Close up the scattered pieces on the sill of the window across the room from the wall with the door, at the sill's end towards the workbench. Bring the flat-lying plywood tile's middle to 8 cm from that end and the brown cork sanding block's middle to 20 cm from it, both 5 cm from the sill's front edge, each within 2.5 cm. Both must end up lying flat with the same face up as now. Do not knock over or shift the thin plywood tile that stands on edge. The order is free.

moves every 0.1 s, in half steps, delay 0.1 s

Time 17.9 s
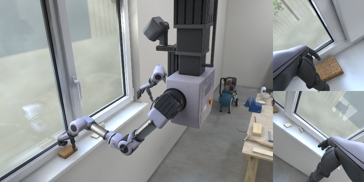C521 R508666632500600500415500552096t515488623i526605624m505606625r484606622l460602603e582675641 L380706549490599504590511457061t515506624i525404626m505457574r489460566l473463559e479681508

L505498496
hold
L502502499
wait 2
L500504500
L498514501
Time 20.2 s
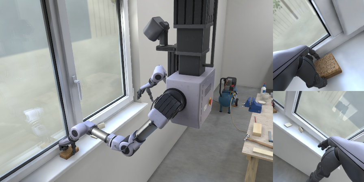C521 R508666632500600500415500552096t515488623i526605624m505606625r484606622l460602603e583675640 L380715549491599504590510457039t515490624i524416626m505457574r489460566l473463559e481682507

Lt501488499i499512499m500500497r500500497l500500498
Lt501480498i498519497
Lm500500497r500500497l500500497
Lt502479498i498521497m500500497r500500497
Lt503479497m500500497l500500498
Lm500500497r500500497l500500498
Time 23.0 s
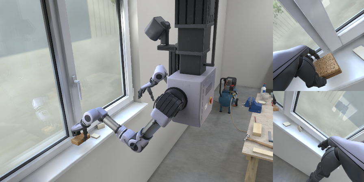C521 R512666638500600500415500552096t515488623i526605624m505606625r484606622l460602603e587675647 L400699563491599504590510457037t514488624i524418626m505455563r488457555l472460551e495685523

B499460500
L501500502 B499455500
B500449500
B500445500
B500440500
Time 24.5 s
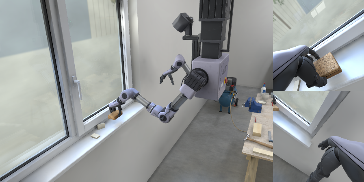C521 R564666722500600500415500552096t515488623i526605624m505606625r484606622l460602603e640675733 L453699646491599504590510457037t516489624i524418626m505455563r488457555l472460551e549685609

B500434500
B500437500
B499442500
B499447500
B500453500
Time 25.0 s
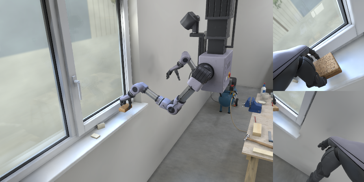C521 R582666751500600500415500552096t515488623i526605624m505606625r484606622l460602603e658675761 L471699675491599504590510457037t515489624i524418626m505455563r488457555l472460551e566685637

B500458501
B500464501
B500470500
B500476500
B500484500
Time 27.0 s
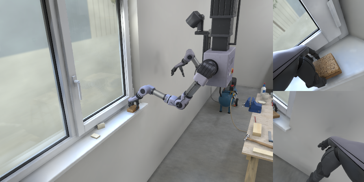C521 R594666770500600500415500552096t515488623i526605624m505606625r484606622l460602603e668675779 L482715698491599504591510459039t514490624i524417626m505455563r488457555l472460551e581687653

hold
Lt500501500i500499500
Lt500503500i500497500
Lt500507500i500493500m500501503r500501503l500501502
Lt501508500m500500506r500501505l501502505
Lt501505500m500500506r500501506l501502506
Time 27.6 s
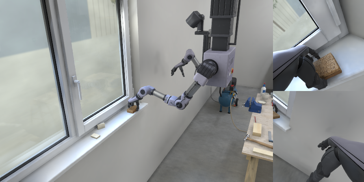C521 R594666770500600500415500552096t515488623i526605624m505606625r484606622l460602603e668675779 L482715697491599504591510459049t514497624i524410626m505456566r488458558l472461553e581687653

Lm500500506r500501506l500501505
Lm500501505r500501505l500501504
L500496500m500501504r500501504
L502484499
L500470497
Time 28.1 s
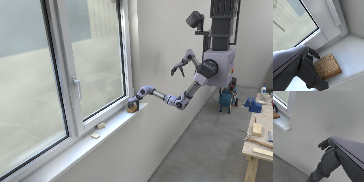C521 R594666770500600500415500552096t515488623i526605624m505606625r484606622l460602603e668675779 L482714697490599504591510459051t515498624i525409626m505456573r489460566l473463559e580687653

L498454488500502497500m500500501
L494442477498504494500
L492448468496506493500
L493466469496506493500
L495482475498504494500
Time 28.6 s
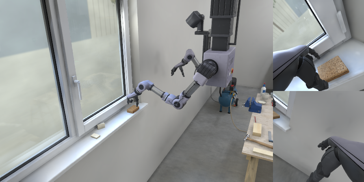C521 R594666770500600500415500552096t515488623i526605624m505606625r484606622l460602603e668675779 L481702691495600503589506455051t515498624i525409626m505456574r489460566l473463559e575685651

L497488484497502497500
L499494493
hold
hold
hold
B500504500
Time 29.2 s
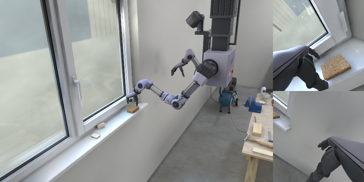C521 R594666770500600500415500552096t515488623i526605624m505606625r484606622l460602603e668675779 L481701689496600501589504455051t515498624i525409626m505456574r489460566l473463559e573684650

B500512500
B500522500
B500531500
B500538500
B500546500
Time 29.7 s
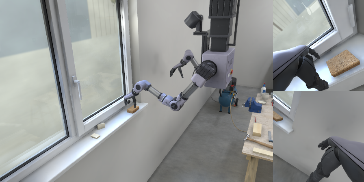C521 R586666758500600500415500552096t515488623i526605624m505606625r484606622l460602603e662675768 L473701677496600501589504455051t515498624i525409626m505456574r489460566l473463559e566684639

B500553500
B500559500
B500563500
B500567500
B500570500
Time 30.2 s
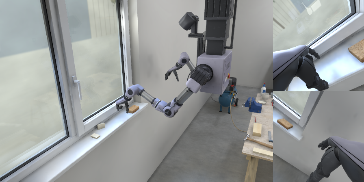C521 R569666729500600500415500552096t515488623i526605624m505606625r484606622l460602603e645675741 L456701648496600501589504455051t515498624i525409626m505456574r489460566l473463559e550684612

B500571500
B500570500
L500500500 B500568500
B500565500
B500562500
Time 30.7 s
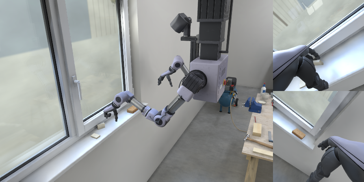C521 R551666700500600500415500552096t515488623i526605624m505606625r484606622l460602603e626675709 L438701619496600501589504455051t515498624i525409626m505456574r489460566l473463559e530684579

B500557500
B500551500
B500543500
B500536500
B500528500
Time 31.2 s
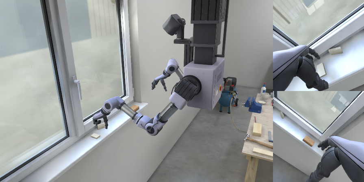C521 R538666678500600500415500552096t515488623i526605624m505606625r484606622l460602603e612675686 L425701597496600501589504455051t515498624i525409626m505456574r489460566l473463559e517684557

B500519500
B500509500
hold
hold
hold
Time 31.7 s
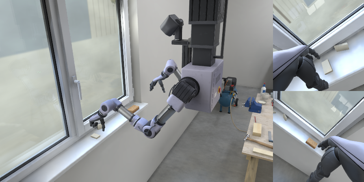C521 R535666674500600500415500552096t515488623i526605624m505606625r484606622l460602603e609675682 L422701593496600502589504455051t515498624i525409626m505456574r489460566l473463559e514684553

hold
hold
hold
L491506505t500503500i500498500
L482514510t500506500i501494500
L476526512t500507500i501493500
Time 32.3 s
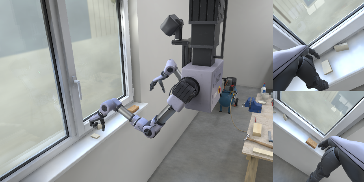C521 R535666674500600500415500552096t515488623i526605624m505606625r484606622l460602603e609675682 L421702593497600501589504455053t515500624i525407626m505456574r489460566l473463559e513684553

L476538512
L484538508i500499500
L493530504
L497524500500500500500
L500514500
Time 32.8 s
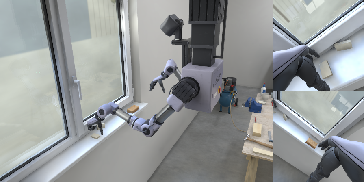C521 R535666674500600500415500552096t515488623i526605624m505606625r484606622l460602603e609675682 L416711595497600501589503455062t515506624i525402626m505456574r489460566l473463559e512683554

L500508500
hold
hold
hold
L500508500
L500518500
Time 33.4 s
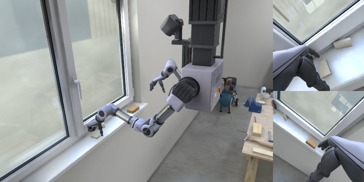C521 R535666674500600500415500552096t515488623i526605624m505606625r484606622l460602603e609675682 L416712595497600501589504455062t515506624i525402626m505456574r489460566l473463559e512683553

L503524500
L501524502
L500518500
L500512500
hold
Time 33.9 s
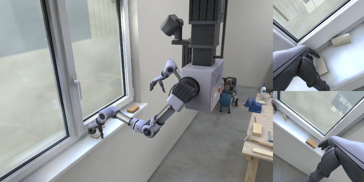C521 R535666674500600500415500552096t515488623i526605624m505606625r484606622l460602603e609675682 L417717595497600501589503455062t515506624i525402626m505456574r489460566l473463559e513684553

hold
Lt500498500i500501500
Lt500495500i499505500
Lt500492500i499508500
Lt500490500i499509500
Lt500489500i499510500
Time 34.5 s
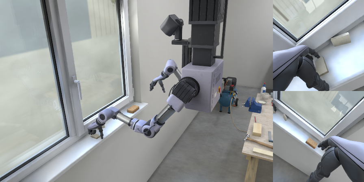C521 R535666674500600500415500552096t515488623i526605624m505606625r484606622l460602603e609675682 L417718596497600501589504455052t515499625i525409626m505456574r489460566l473463559e513684553

Lt500489500i499510500
Lt500489500i499511500
Lt500499500i500502500
Lt501492499i500508499m500500498r500500498l500500499
Lt502484499i499515498m500500497r500500497l500500497
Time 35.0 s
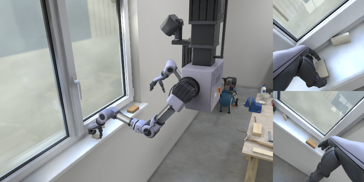C521 R535666674500600500415500552096t515488623i526605624m505606625r484606622l460602603e609675682 L417718596497600501589504455037t515490624i524418626m505456574r489460566l473463559e513684553

Lt502480498i499518497m500500497
Lt502478497i499520496m500500497r500500497l500500497
Li499521496m500500497r500500497l500500498
Lm500500497l500500498
Lm500500497r500500497l500500498
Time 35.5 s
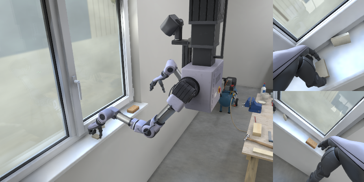C521 R535666674500600500415500552096t515488623i526605624m505606625r484606622l460602603e609675682 L417718596497600501589503455035t514488624i524420626m505456568r489460560l473463555e513684553

L500498500
L500488500m500500497r500499497l500499498
L500476500
L510460502t504479497m500500497r500499498l500499498
L521450503
L529450504500498500500
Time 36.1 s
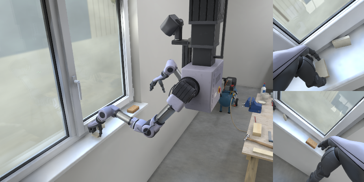C521 R535666674500600500415500552096t515488623i526605624m505606625r484606622l460602603e609675682 L418711596496600502589504455035t514488624i524420626m505456564r488458557l473461552e514684554

L535454505500496500500m500499499r500499499l500499499
L532466505
L524478504500498497500
L514484504
L507488502500498500500
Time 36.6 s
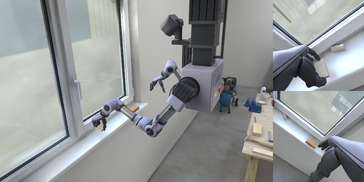C521 R535666674500600500415500552096t515488623i526605624m505606625r484606622l460602603e609675682 L426702597497600502590504457036t514488625i524420626m505455563r488457556l472461551e518685557

L503494500
hold
hold
hold
B500498500
B500493500
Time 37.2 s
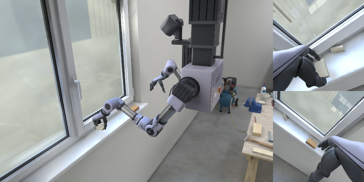C521 R535666674500600500415500552096t515488623i526605624m505606625r484606622l460602603e610675682 L426701597497600502590504457036t514488625i524420626m505455563r488457556l472460551e518685558

L501500502 B500486500
B500478500
B500470500
B500463500
B500457500
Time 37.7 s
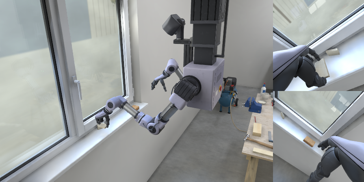C521 R541667683500600500415500552096t515488623i526605624m505606625r484606622l460602603e616675694 L432701606497600502590504457036t514488625i524420626m505455563r488457556l472460551e525685569

B500452501
B500445501
B500441500
B500437500
B500434501
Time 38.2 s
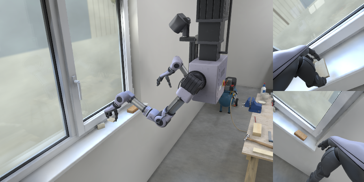C521 R557666710500600500415500552096t515488623i526605624m505606625r484606622l460602603e632675719 L449701633497600502590504457036t514488625i524420626m505455563r488457556l472460551e540685594

B500430501
B499430500
B499428500
B500427500
B500429501
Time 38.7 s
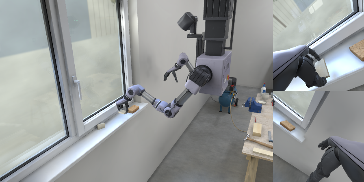C521 R578666743500600500414500552096t515488623i526605624m505606625r484606622l460602603e652675752 L469701666497600502590504458036t514488625i524420626m505455563r488457556l472460551e561685627

B500431501
B500432501
B500434500
B500438500
B500442500
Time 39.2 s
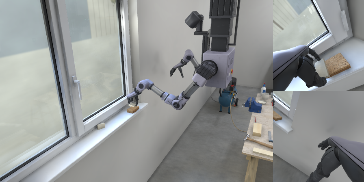C521 R596666774500600500414500552096t515488623i526605624m505606625r484606622l460602603e670675783 L487701696497600502591504458036t514488625i524420626m505455563r488457556l472460551e579685657

B500447500
B500454500
B500459501
B500467501
B500474500
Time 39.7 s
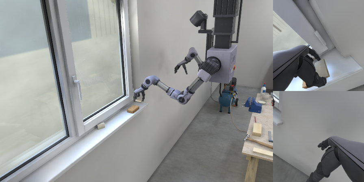C521 R607666793500600500414500551096t515488623i526605624m505606625r484606622l460602603e682675803 L499701716497600502591504458036t514488625i524420626m505455563r488457556l472460551e592685678

B500482500
Lt505479497l500499500 B500488500
hold
hold
hold
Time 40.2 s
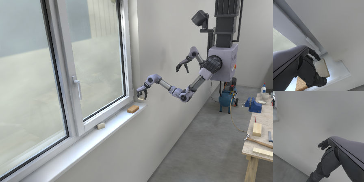C521 R611666799500600500414500551096t515488623i526605624m505606625r484606622l460602603e685675808 L503701722497600502591504458036t516488625i524420626m505455563r488457556l472460551e595685683

hold
Lt502478497
hold
L500500500
hold
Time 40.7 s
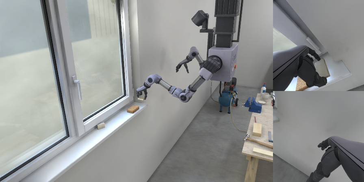C521 R611666799500600500414500551096t515488623i526605624m505606625r484606622l460602603e685675808 L503701721497600502591504458036t515488625i524420626m505455563r488457556l472460551e595685682

hold
L498502501
L494514502
L488528505
L481548508500498500500
L478560511
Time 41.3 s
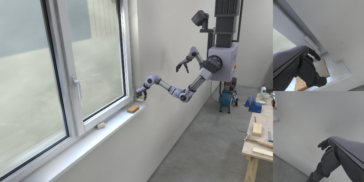C521 R611666799500600500414500551096t515488623i526605624m505606625r484606622l460602603e685675808 L500707723497600502591503458036t515488625i524420626m505455563r488457556l472460551e594685682

L482556507
L490544503t502484498i499515498
L496532501t501494500i500505500
L500520500t500501500i500499500
hold
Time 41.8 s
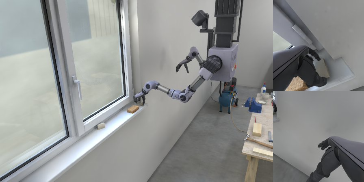C521 R611666799500600500414500551096t515488623i526605624m505606625r484606622l460602603e685675808 L498717724497600502591504459037t515489625i524419626m505455563r488457556l472460551e594685681

L500502500t500501500
Lt500501500i500499500
Lt500503500i500497500
Lt500507500i500493500m500501503r500501503l500501502
Lt500509500i500493500m500501507r500502506l501502505
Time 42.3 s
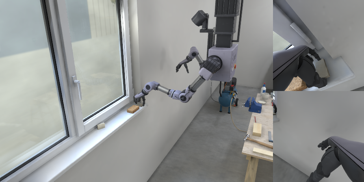C521 R611666799500600500414500551096t515488623i526605624m505606625r484606622l460602603e685675808 L498718724497600502591504459043t515493625i524414626m505456564r488458556l472460551e594685681

Lt500509499m500502507r500502508l501503506
Lt500503500m500500506l500502505
Lt500499500m500500505r500500504l500500504
L500498500
L502488499r500500502
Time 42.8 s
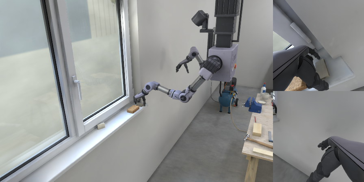C521 R611666799500600500414500551096t515488623i526605624m505606625r484606622l460602603e685675808 L498718724497600502591504459051t515499625i524410626m505457573r489460565l473462558e594685681

L502476499l500500501
L514464491
L529456481
L548454471
L562450462499500498500
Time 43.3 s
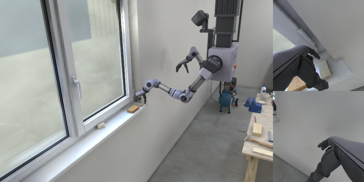C521 R611666799500600500414500551096t515488623i526605624m505606625r484606622l460602603e685675808 L502709721496600502591504459050t515498625i524410626m505457574r489460566l473462560e598688680

L562454462
L556460467
L545468473
L532476479
L520484486
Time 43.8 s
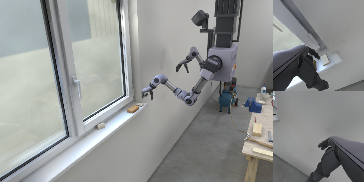C521 R611666799500600500414500551096t515488623i526605624m505606625r484606622l460602603e685675808 L517698712496600502591504459050t515498625i524410626m505457574r489460566l473462560e606692678

L512490493
L507494496
L503498497
hold
hold
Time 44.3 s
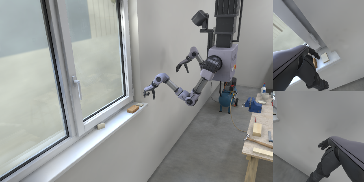C521 R611666799500600500414500551096t515488623i526605624m505606625r484606622l460602603e685675808 L519696710497600501591503459050t515498625i524410626m505457574r489460566l473462560e606692678

hold
hold
hold
hold
hold
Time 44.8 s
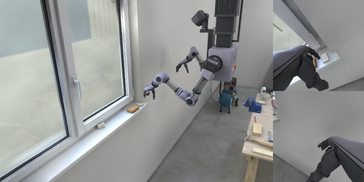C521 R611666799500600500414500551096t515488623i526605624m505606625r484606622l460602603e685675808 L519696710497600501591503459050t515498625i524410626m505457574r489460566l473462560e606692678

hold
hold
hold
hold
hold
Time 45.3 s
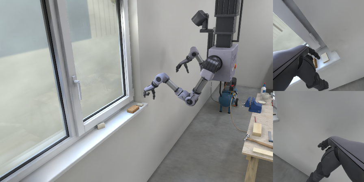C521 R611666799500600500414500551096t515488623i526605624m505606625r484606622l460602603e685675808 L519696710497600501591503459050t515498625i524410626m505457574r489460566l473462560e606692678

done
